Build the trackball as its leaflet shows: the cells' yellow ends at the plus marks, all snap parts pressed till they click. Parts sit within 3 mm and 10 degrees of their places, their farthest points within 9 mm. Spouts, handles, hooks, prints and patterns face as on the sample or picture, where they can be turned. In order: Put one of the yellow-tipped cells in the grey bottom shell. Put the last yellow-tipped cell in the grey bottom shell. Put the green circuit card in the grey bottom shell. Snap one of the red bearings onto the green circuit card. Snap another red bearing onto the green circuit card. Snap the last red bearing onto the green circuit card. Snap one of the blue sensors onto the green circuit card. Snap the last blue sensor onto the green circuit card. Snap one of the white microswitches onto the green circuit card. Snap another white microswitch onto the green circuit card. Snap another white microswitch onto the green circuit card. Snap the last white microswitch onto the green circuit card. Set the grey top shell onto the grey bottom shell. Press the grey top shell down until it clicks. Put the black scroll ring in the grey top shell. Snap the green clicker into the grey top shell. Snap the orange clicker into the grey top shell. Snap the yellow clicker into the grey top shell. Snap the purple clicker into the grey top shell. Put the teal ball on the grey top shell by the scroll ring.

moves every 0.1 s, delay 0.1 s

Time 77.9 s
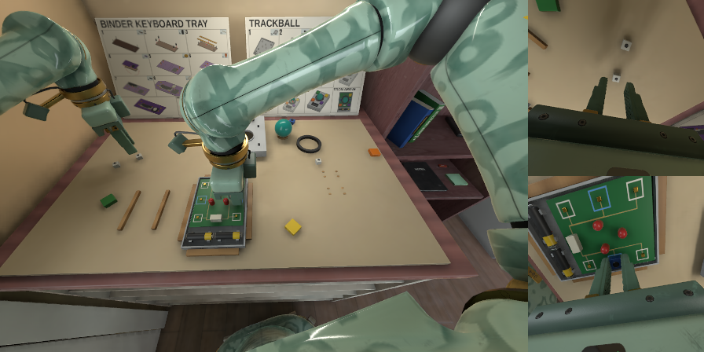C551 R485587297501600500498500600017e553513311 L414581331500600500445500583027e391539263 E484551

R500501500500500500510
R501501500500500500506
R501500499
hold
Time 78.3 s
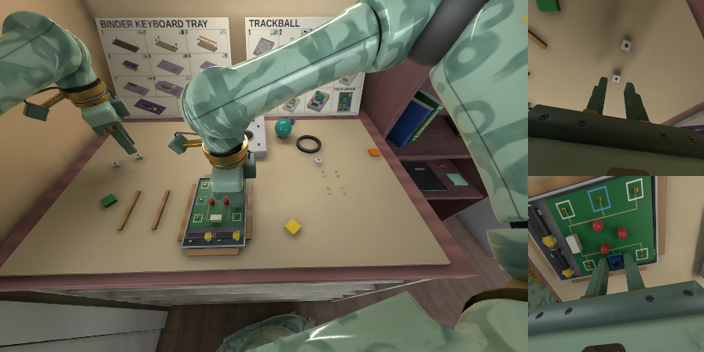C551 R485588297501600500497500600023e553513311 L414582331500600500445500583027e391539263 E484551

hold
hold
R500497500
R500492500
R500482499
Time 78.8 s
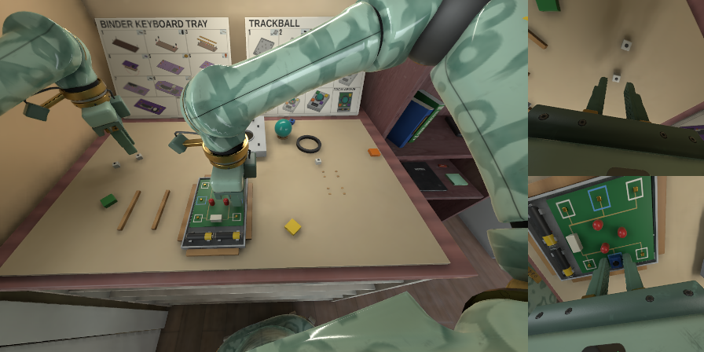C551 R485586297501600499497501600023e553512311 L414582331500600500445500583027e391539263 E484551

R501473499500500500508
R502469502500501500500
R504471507500502500500
R510479519500505500500
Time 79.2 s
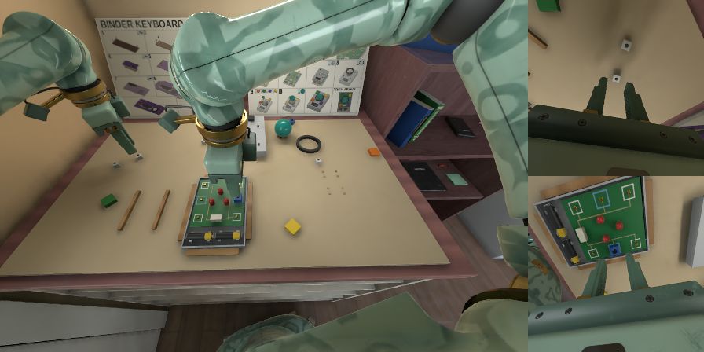C551 R486574299500600500499500600031e556505308 L414582331500600500445500583027e391539263 E484551

R516489532500508500500
R521496541500510500500
R524499546500511500500
R524499548500512500500
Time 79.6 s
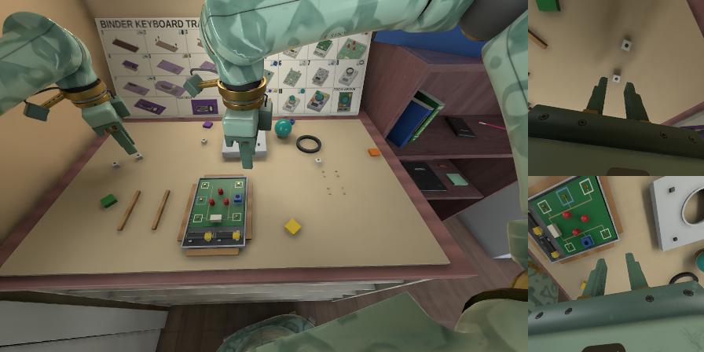C551 R496571318500600499516501599031e566507308 L414582331500600500445500583027e391539263 E484551

R524499548501512499500
R525500548501512499500
R524500548501512500500
R524500548501512500500
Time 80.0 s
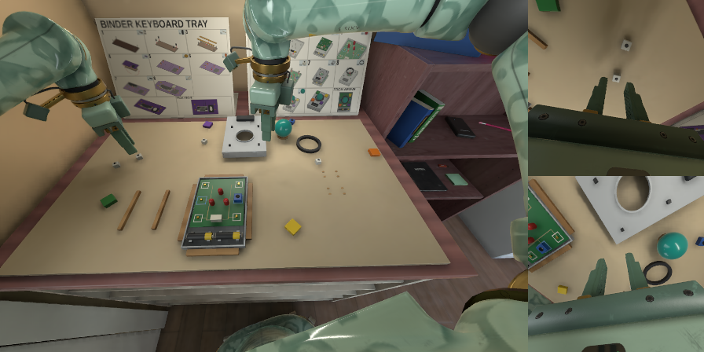C551 R506571337500600499531501595031e572511309 L414582331500600500445500583027e391539263 E484551

R524499547500512500500
R524499548500512500500
R524500548501512499500
R523500546501511499500
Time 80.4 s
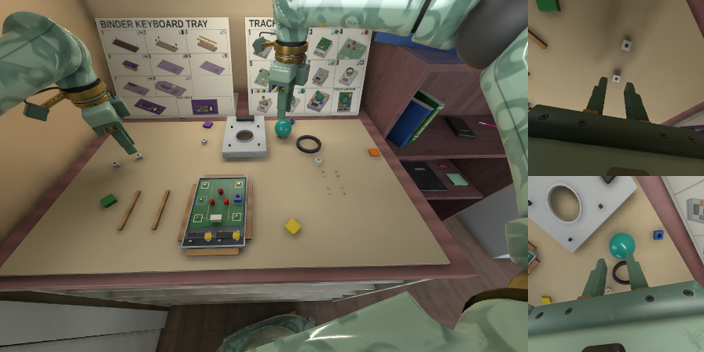C551 R516571358500600498548501588031e570515311 L414582331500600500445500583027e391539263 E484551

R520501542501510500500
R515506530502508500500
R509513518
R503521508501502500500
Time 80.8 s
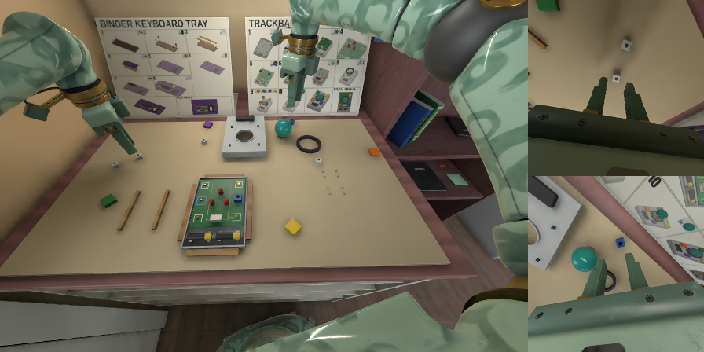C551 R524574372500600499558501582031e565520313 L414582331500600500445500583027e391539263 E484551

R500524502
R500518500e500505502
R500509499
R499502499
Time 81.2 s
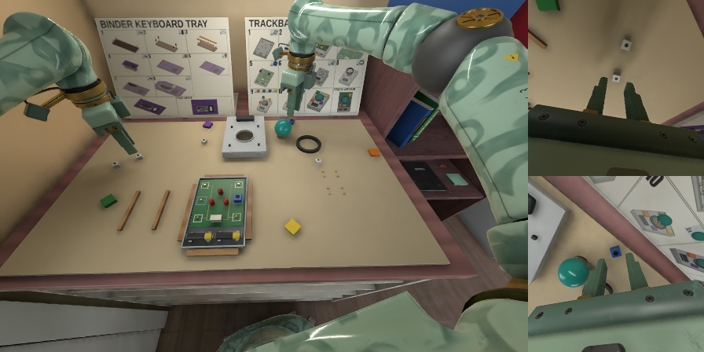C551 R524583373500600499559500581031e565524314 L414582331500600500445500583027e391539263 E484551

hold
hold
hold
hold
hold
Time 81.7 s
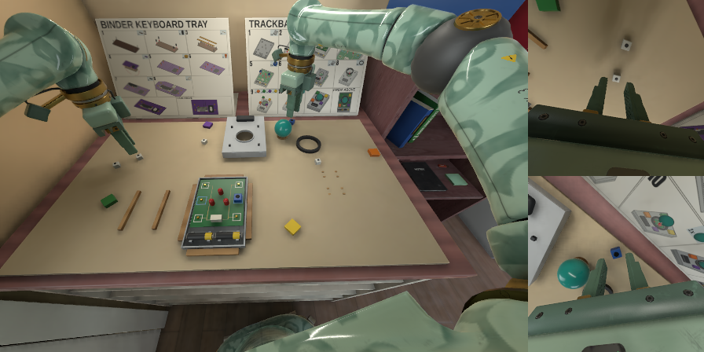C551 R524583373500600499559500581031e565524314 L414582331500600500445500583027e391539263 E484551

R500501500500497500500
R501503500500495500500
R501508500500495500500
R500512500500495500500
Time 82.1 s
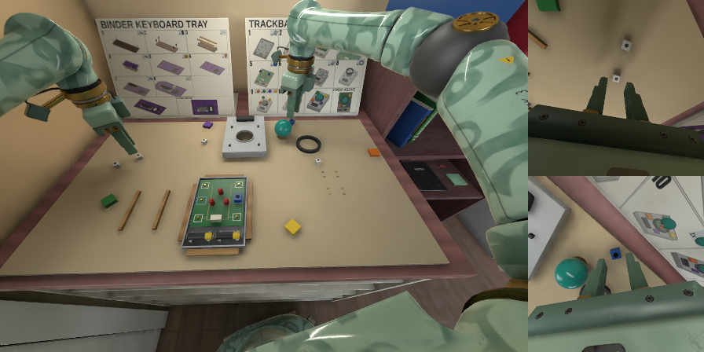C551 R524585373500600499553500585031e565525314 L414582331500600500445500583027e391539263 E484551

R500515500
R500514499500499500500
R500509499
R500504500
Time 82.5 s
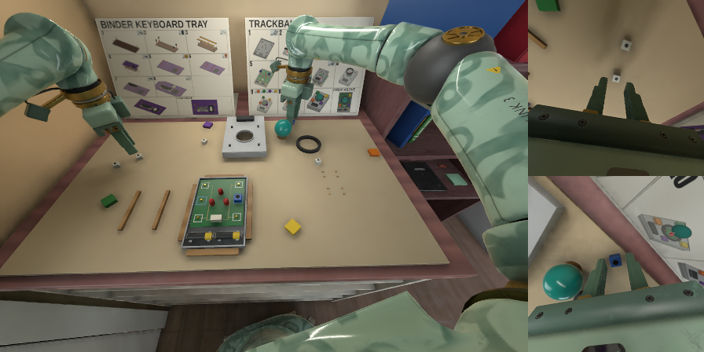C551 R524591373501600499551501586031e565528315 L414582331500600500445500583027e391539263 E484551

R500501500
hold
R500499499500500500469
hold
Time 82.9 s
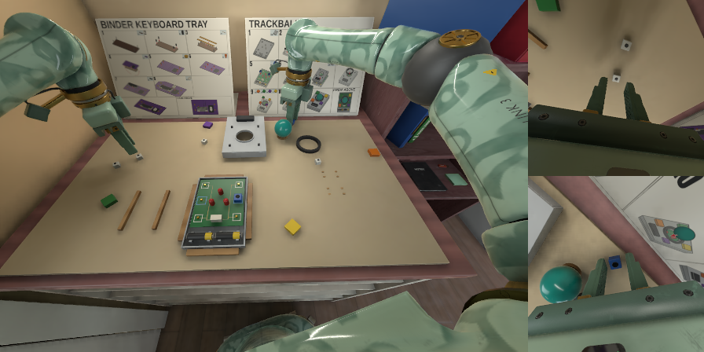C551 R524591373500600499551501586019e565529315 L414582331500600500445500583027e391539263 E484551

hold
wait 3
R500497499
R500492499
R501482499
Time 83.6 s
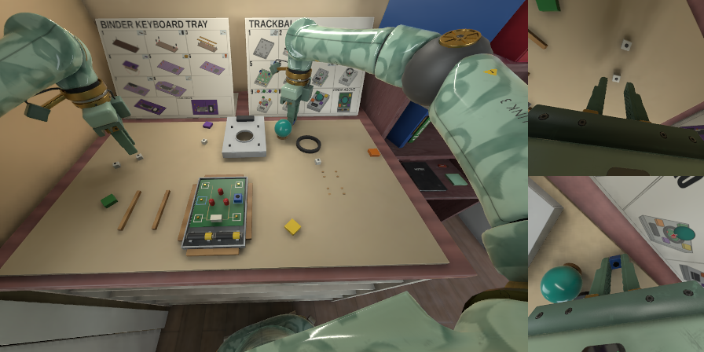C551 R524590373501600499551501586017e565528315 L414582331500600500445500583027e391539263 E484551

R500472499
R498465496
R495464492500498500500
R487472481500496500500
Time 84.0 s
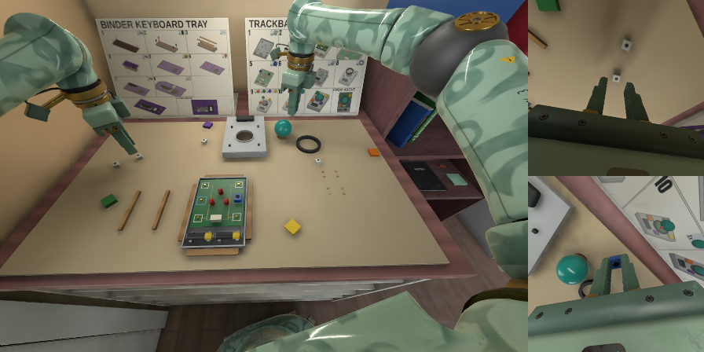C551 R523578372500600499551501586017e565521313 L414582331500600500445500583027e391539263 E484551

R478481470500494500500e504480495
R472490462500492500500
R468497457499491500500
R468500456499491500500
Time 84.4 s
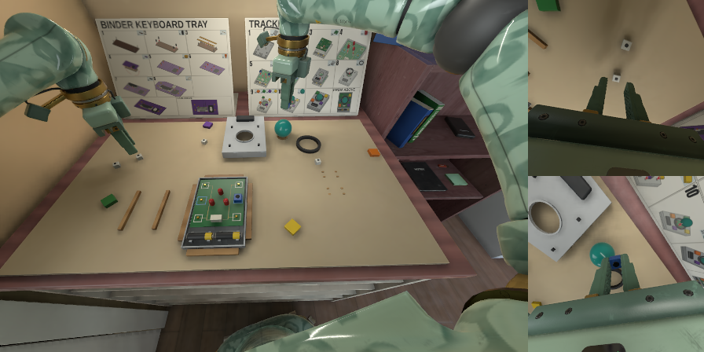C551 R511571357501600500540500591017e567514311 L414582331500600500445500583027e391539263 E484551

R467500456499491500500
R467500455499491500500
R467500455500491500500
R467500456500491500500
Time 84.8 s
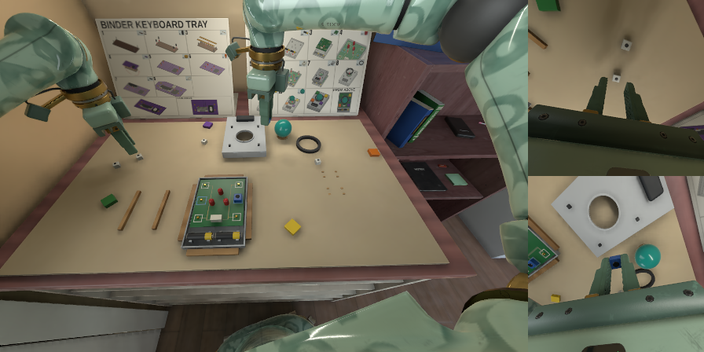C551 R496571337501600500528500596017e563511310 L414582331500600500445500583027e391539263 E484551

R467500456499491501500
R467500456499490501500e478492496
R468500456500490500500e474490494
R467500456500491500500
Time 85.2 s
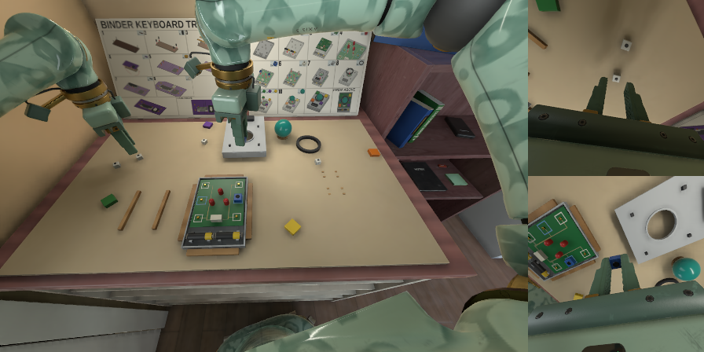C551 R483571321501600500515500599017e552507308 L414582331500600500445500583027e391539263 E484551

R468500457499491501500
R469501459499492501500
R472504463500492500500
R480513473500494500500
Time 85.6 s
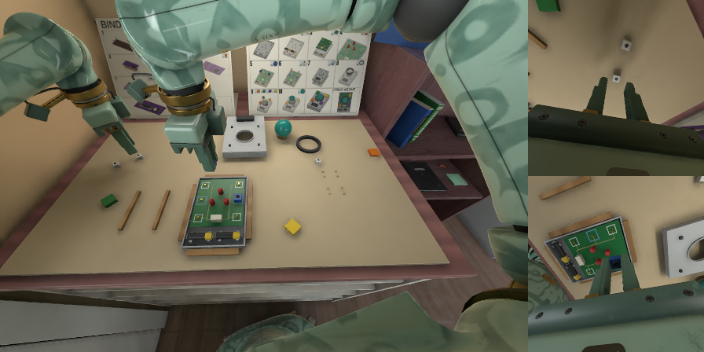C551 R469571302501600500502500600017e539506305 L414582331500600500445500583027e391539263 E484551

R489522484
R496527493499499501500
R499526498
R500518500
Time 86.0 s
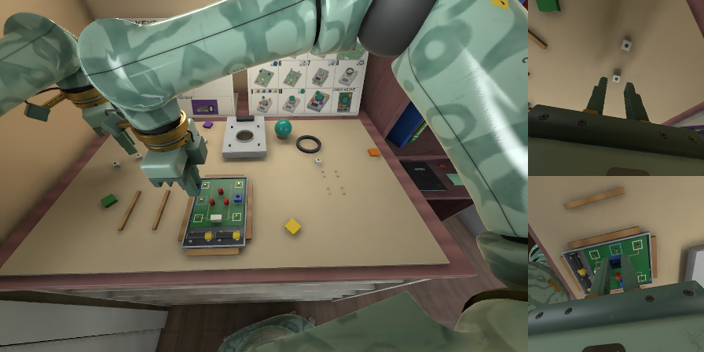C551 R465582296501600499498501600017e534512306 L414582331500600500445500583027e391539263 E484551

R501508500
R501502500
hold
hold
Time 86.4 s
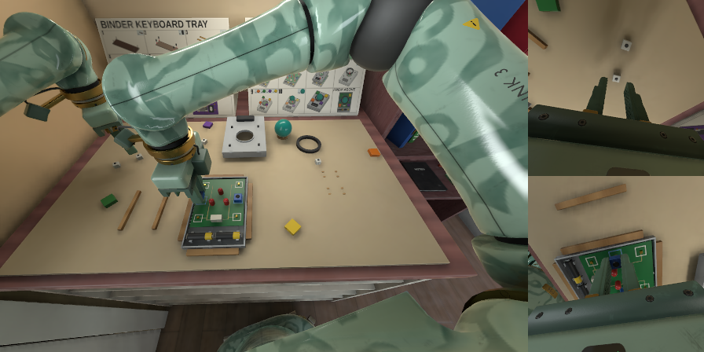C551 R465585296500600499498501600017e534513307 L414582331500600500445500583027e391539263 E484551

R500500499
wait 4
R500500499
R500502499501499500500
R500504500
R500504500
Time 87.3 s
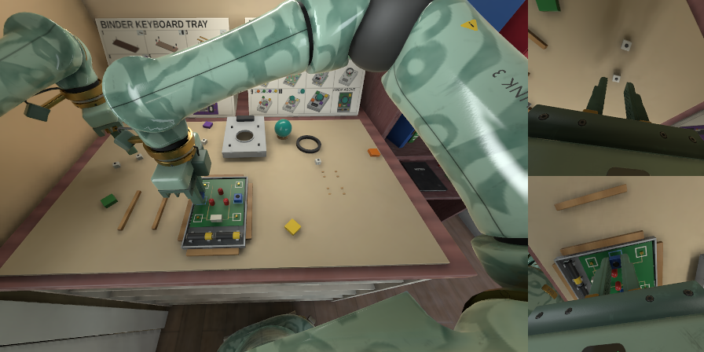C551 R465586296500600500497500600017e534514307 L414582331500600500445500583027e391539263 E484551

R500503499
R500503499
R500503499
R500503500
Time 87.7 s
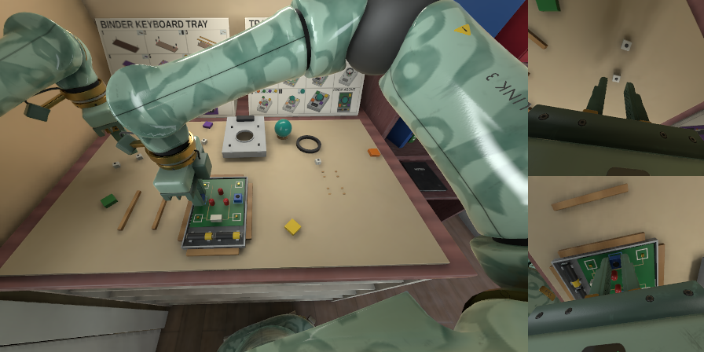C551 R464588296500600500497500600017e534515307 L414582331500600500445500583027e391539263 E484551

R500504500
R500507500
R501510500
R501511500
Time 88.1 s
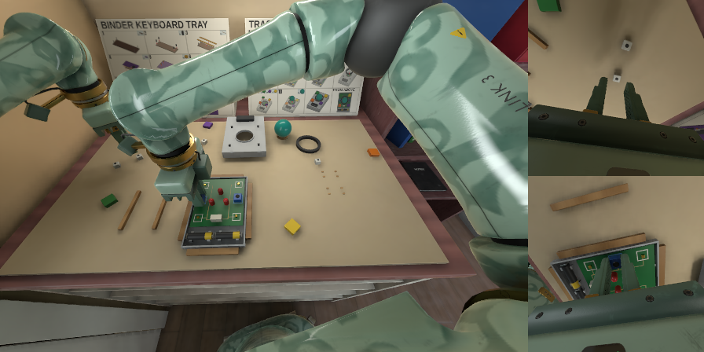C551 R464588297500600500497500600017e533515308 L414582331500600501445500583027e391539263 E484551

R501512500
R500511499
R500510499
R500505499
R500501499
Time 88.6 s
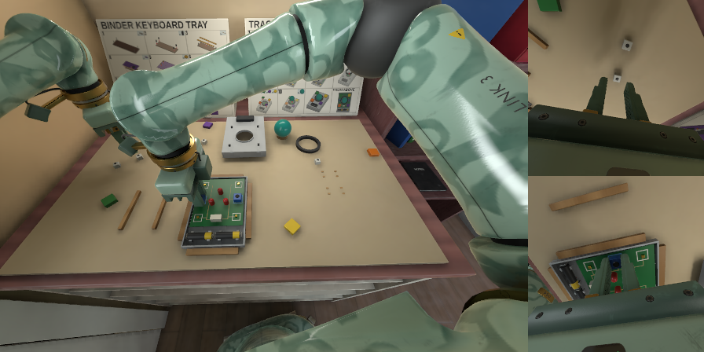C551 R464588297500600500497500600017e533515307 L414582331500600500445500583027e391539263 E484551

R500498499
R500496499
hold
hold
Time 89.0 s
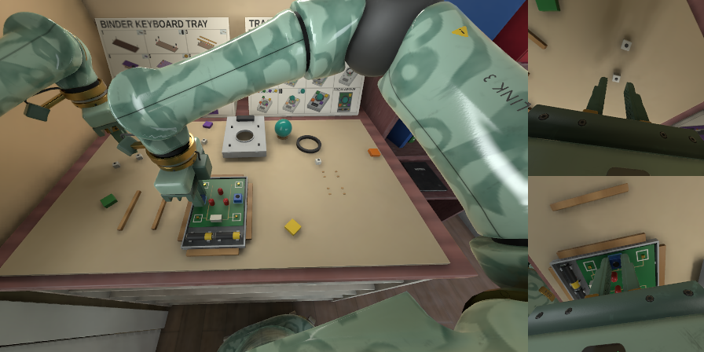C551 R464587296500600500497500600017e534515307 L414582331500600500445500583027e391539263 E484551

hold
L501501500500499500500
R501499500 L501503500
R501500500 L501509500500499501500
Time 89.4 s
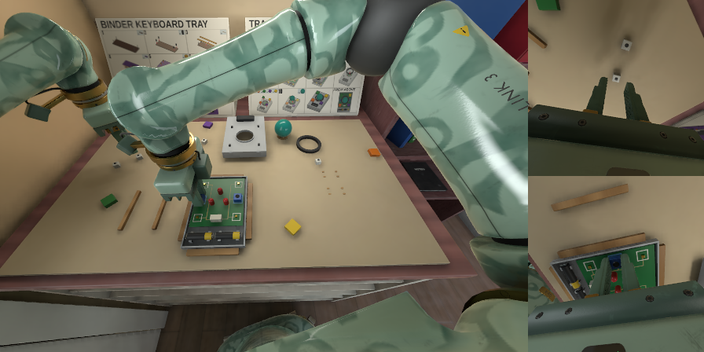C551 R464588296500600500497500600017e534515307 L414582331500600500444500583027e391539263 E484551

R500501499 L501513501
L500515500
L500514499
L500510499
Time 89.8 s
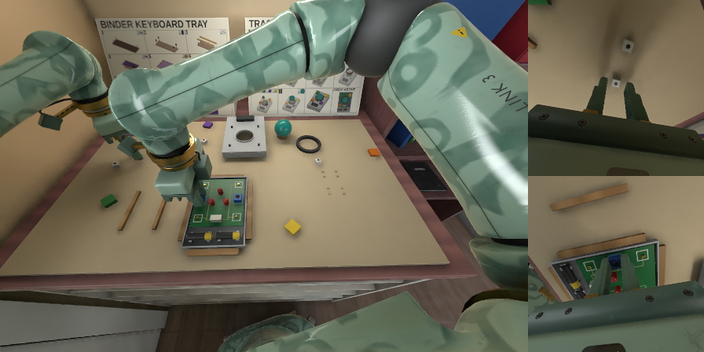C551 R464588296500600500497500600017e534515307 L415589331500600500443500582027e391543263 E484551

L500505500
hold
hold
R501499500500500500510 L500499499500500500473
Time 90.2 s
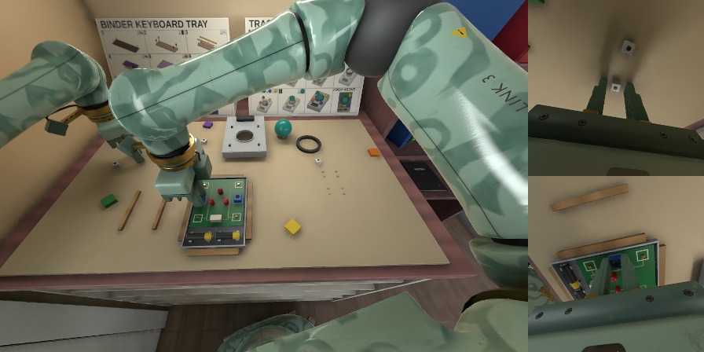C551 R464588296500600500497500600017e534515307 L414590332500600500443499582025e391544263 E484551

R501499500500500500506
hold
hold
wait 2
R500496499 L501496499
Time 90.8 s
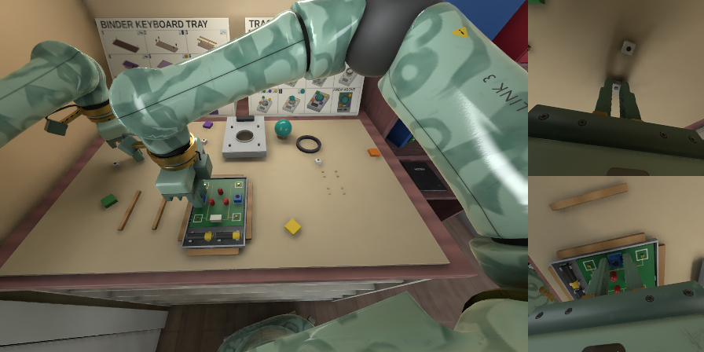C551 R465588296500600500497500600023e534515307 L414590332500600500443499582012e391544263 E484551

R500492499 L502492499
R501485499 L506485497500502500500
R505480501500500500505 L514479493500504500500
R515482506 L527482486500508500500
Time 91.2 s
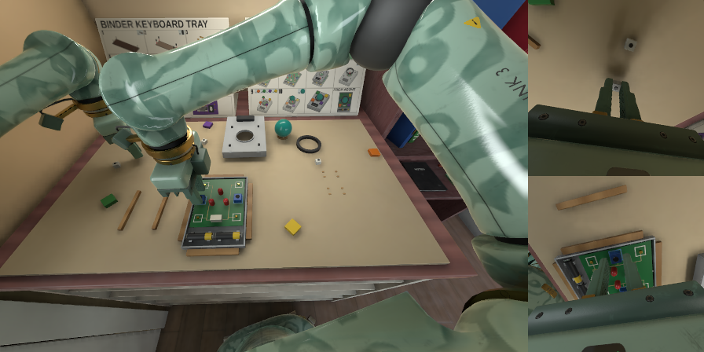C551 R465582297500600500497500600027e535512306 L417584330500600501446499584012e391540263 E484551

R526489511500499500500 L539489480500513500500
R538495516500498500500 L546496478500515500500
R546498520500498500500 L548499476499516500500
R550499521500498500500 L550499475499516500500
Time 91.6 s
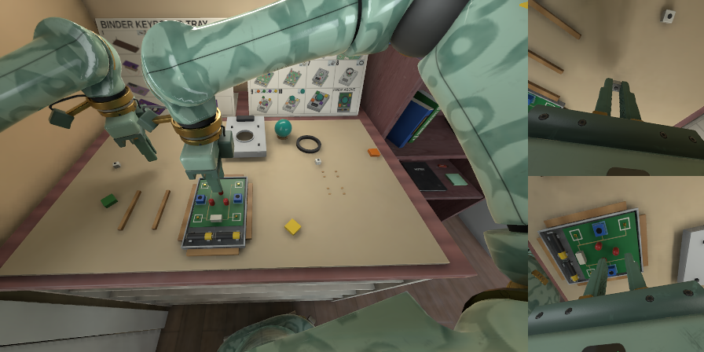C551 R481579303500600500495500600028e552510310 L436582321499600501465499594012e392538263 E484551

R550499521500498499500 L550499475499516499500e512502510
R550500521500498499500 L549501476499516499500e515504512
R550500521500498499500 L547503477500515500500
R551500522500498499500 L540505480500513500500
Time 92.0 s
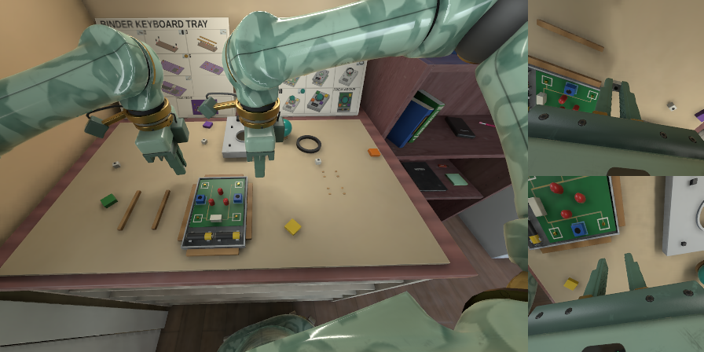C551 R503579313500600500491500600028e574513309 L457582310499600501488499599012e398538268 E484551

R550499521500498499500 L529506485500510499500
R549500521500498499500 L516506492500505499500
R549500521500498499500 L506504496499502500500
R545501519500498499500
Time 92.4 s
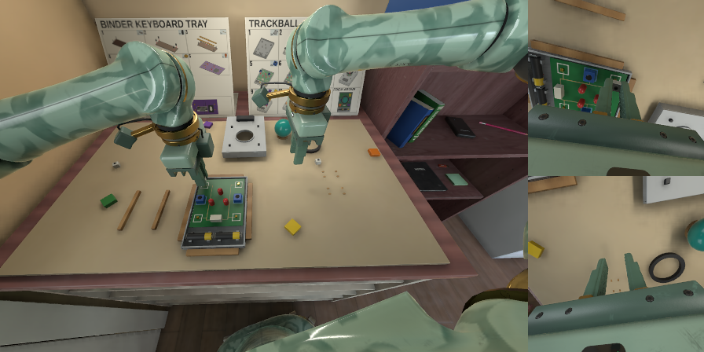C551 R527579323500600499488501599028e594518304 L465585306500600501498499600012e402540271 E484551

R538502516e528508486 L500500499500500500500
R525505511e517506491
R512506506e508504496
R504505502501499500500
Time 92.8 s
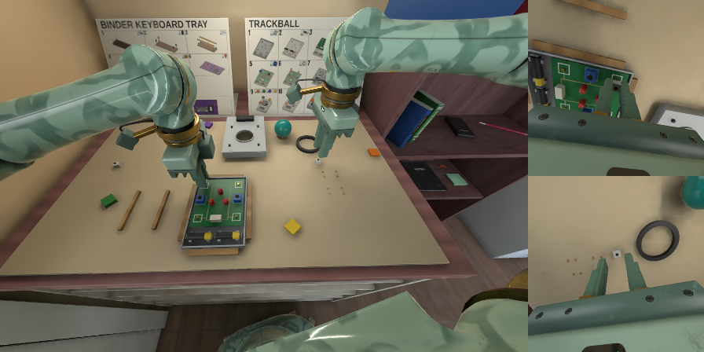C551 R536581327500600499487501599028e603522300 L465585306500600501498499600012e402540271 E484551

R500502500 L500499500
R500501499500500500500
hold
hold
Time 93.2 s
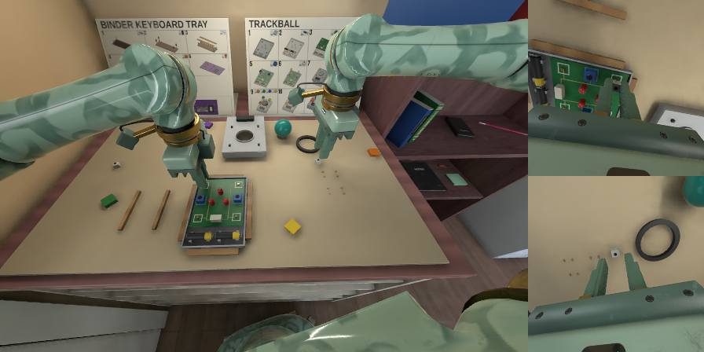C551 R536582327500600499487501599028e603522300 L465585306500600501498499600012e402540271 E484551

hold
L500500499
L499501499
L499502500
L500503500
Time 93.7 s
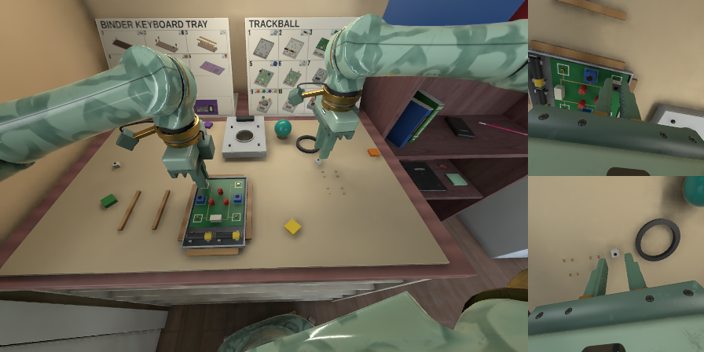C551 R536582327500600500487501599028e603522300 L465585306500600501498499600012e402541271 E484551

L500503499
L500503499
L500503499
L500504500
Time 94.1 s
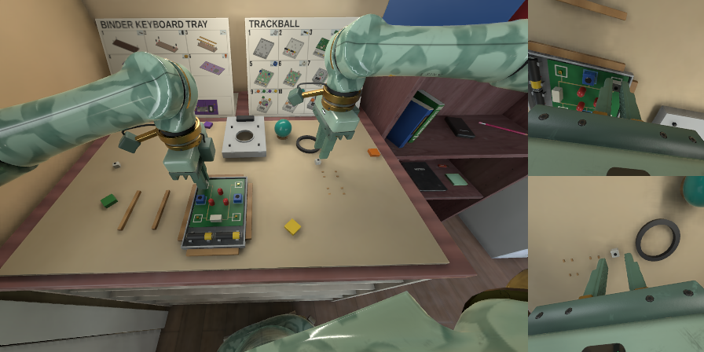C551 R536582327500600500487500599028e603522300 L465587306500600501498499600012e402542271 E484551

L500504500
L500504499
L500508499
L500510499
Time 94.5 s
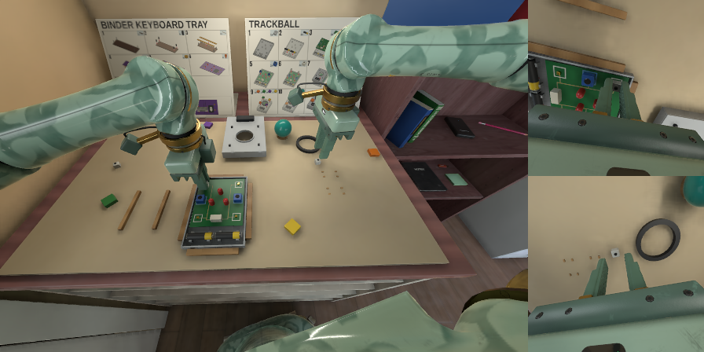C551 R536582328500600500487500599028e603522300 L465588306500600501498499600012e402543271 E484551

L500511500
L500512500
hold
L500510500
L500506500
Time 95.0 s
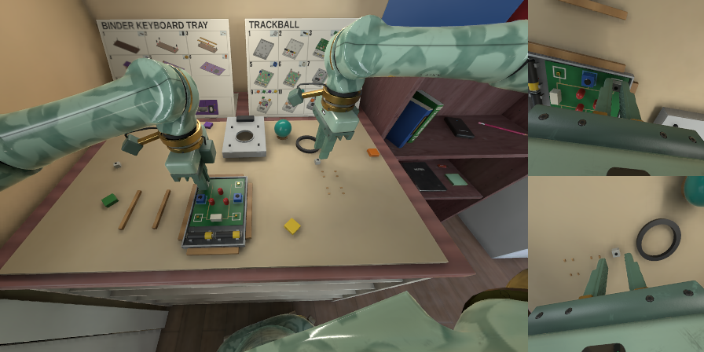C551 R536582328500600500487500599028e603523300 L465588307500600501498499600012e402543271 E484551

L500502499
L500499499
L500497499
L500496500
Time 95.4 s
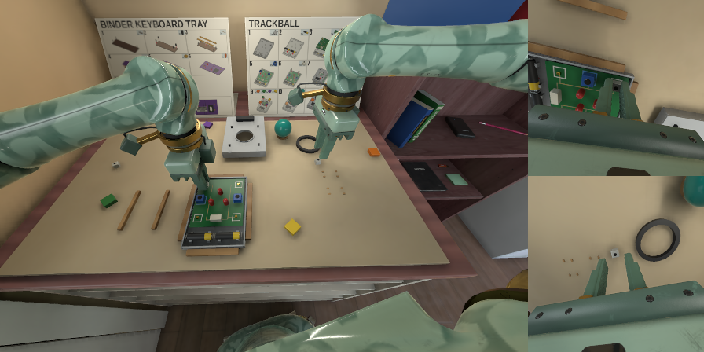C551 R536582327500600499487501599028e603522300 L465588306500600501498499600012e402542271 E484551

hold
hold
hold
R500501499 L500499499
R500504499500499500500 L500500499
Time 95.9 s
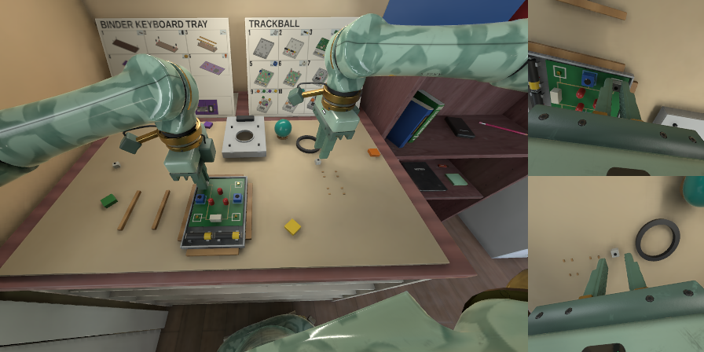C551 R536582327500600500487500599028e603522300 L465587306500600501498499600012e402542271 E484551

R501509499 L500501499
R501513499500499500500
R500515499
R500515499
